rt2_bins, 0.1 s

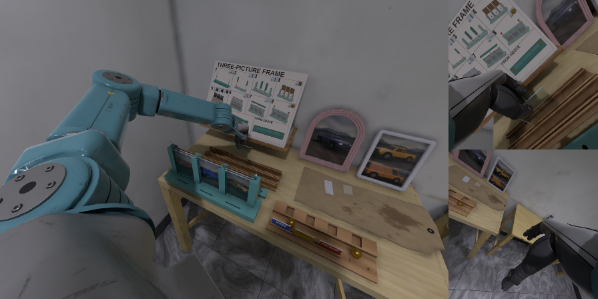R 396 -334 283, 0 0 -100, 100 0 0, 96, tips 15 -12 123, 21 106 124, 4 106 125. L 550 482 143, 10 3 -99, -94 -32 -10, 12, tips 15 -33 125, 21 -60 125, 4 -61 125. Base. Head 51 39. Camera 119 66 604, 49 60 -63, 77 -64 0

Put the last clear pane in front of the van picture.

0 128 128 128 128 128 128 0 128 128 128 128 128 128 128 128 128 128 128 128 128 128 128 223 128 128 128 128 128 128 128 128 128 128 128 128 128 128
